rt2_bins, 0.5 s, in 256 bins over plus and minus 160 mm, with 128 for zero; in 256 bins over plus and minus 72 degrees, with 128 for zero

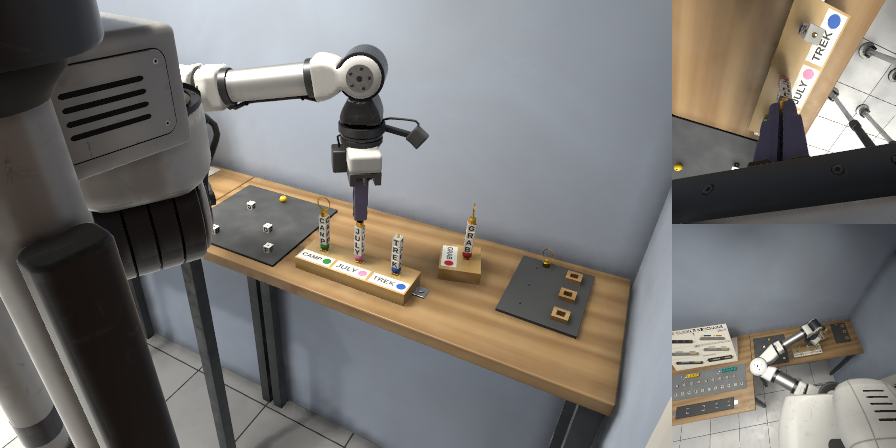R 611 26 924, 0 0 -100, -72 -69 0, 2. Base. Camera 50 -386 1323, 66 54 -52, 63 -77 -1

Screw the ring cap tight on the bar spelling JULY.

0 128 128 129 128 128 128 179 128 128 128
